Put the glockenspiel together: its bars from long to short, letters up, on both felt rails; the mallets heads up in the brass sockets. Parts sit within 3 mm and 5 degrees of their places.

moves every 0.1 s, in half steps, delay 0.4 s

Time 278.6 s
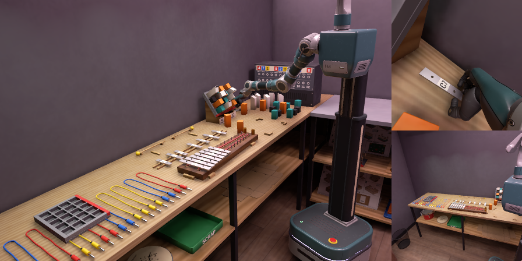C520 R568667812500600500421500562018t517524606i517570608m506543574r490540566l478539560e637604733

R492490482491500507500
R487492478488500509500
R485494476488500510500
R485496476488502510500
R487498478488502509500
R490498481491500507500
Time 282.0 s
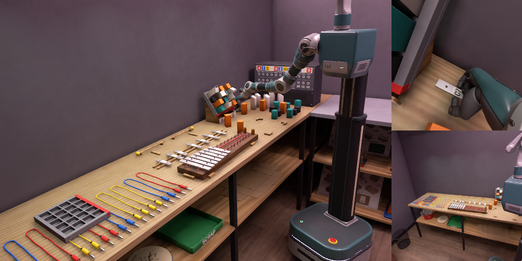C520 R562667803486598483422500562012t517528606i518566608m506543574r490540566l478539560e635605731

Rt500502499i500497498r500500499l501500499
Rt501505498i501495497m500500497r500500497l501500497
Rt500507497i501494497
Rt500506497i501493497m500500497r500500497l501500497
R503490497m500500497r500500497
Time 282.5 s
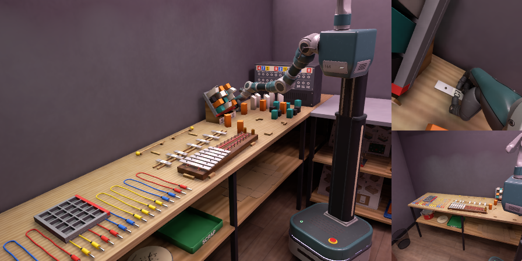C520 R561667803486598483422500562009t517528606i518561608m506543574r490540566l478539560e635605731

R503478497m500500497r500500497l500500498
R503458499m500500497r500500497l500500498
R501440498
R501418498500502500500m500500497r500501497l500501498
R504402495500504500500
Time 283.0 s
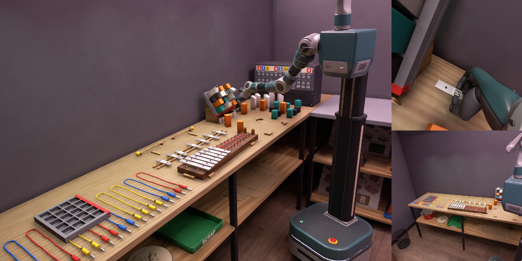C520 R562666803486598483421500562008t518530607i518562608m506543569r490540561l479539555e636606731

R517392489500514500500
R530392481500524500500m500501498r500501499l500501499e524514487
R542392477500532500500e521518482
R546394472500536500500
R551398471498538499500m500501499r499501499l500501499
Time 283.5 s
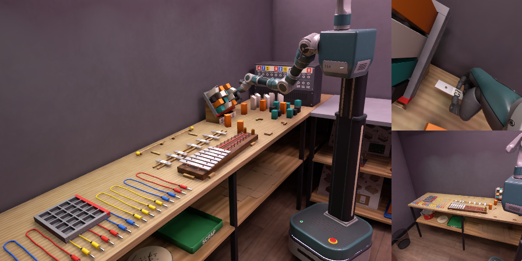C520 R562647803486598483423499564008t518530607i518562608m506543565r490541558l479540553e641607731

R553402470498538499500
R553412470498536499500
R549424471498534499500
R541442474498528499500
R531460479500522500500
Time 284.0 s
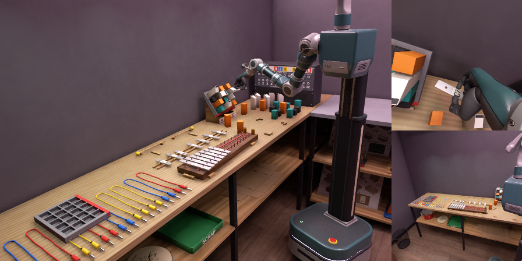C520 R574620797481598489446499584009t518530607i518562608m506545563r490542556l478542551e647611726

R520482486500514500500
R512496491
R506500496499502497500
hold
hold
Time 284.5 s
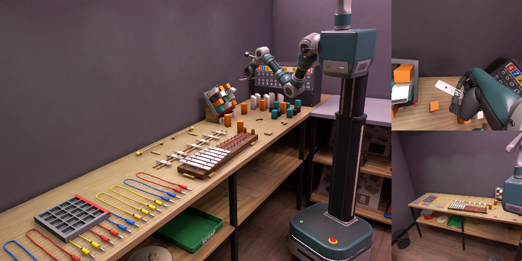C520 R585604791478597494470499595009t518530607i518562608m506545563r490542556l478542551e648612725

hold
B501501499
B504503499
B509505498
B515508497
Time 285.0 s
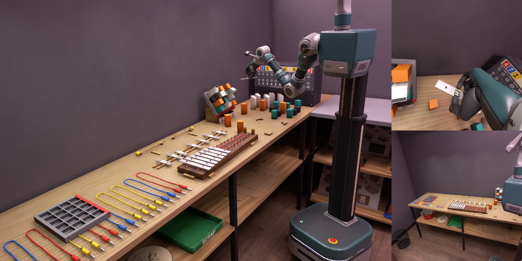C520 R586604790479598494471500596009t518530607i518562608m506545563r490542556l478542551e648612725

B520511495
B524514494
B528516492
B533518491
B537521490
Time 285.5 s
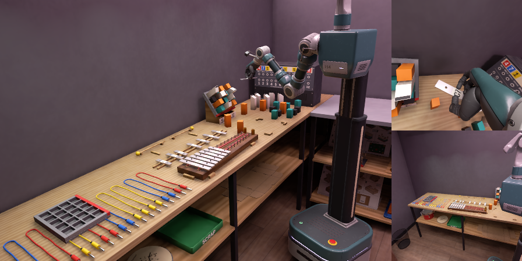C520 R584604786479598494472500596009t518530607i518562608m506545563r490542556l478542551e645612720

B541523490
B545525489
B549527488
B552529487
B555531486
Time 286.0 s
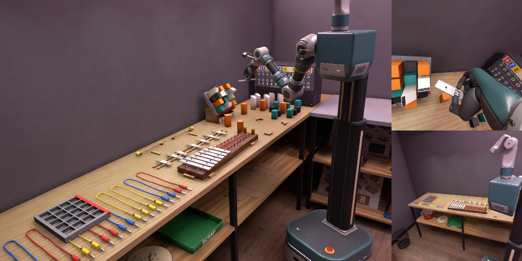C520 R579604772479598495475500597009t518530607i518562608m506545563r490542556l478542551e638612704

B557532485
B560534484
B562535484
B564536484
B566536483
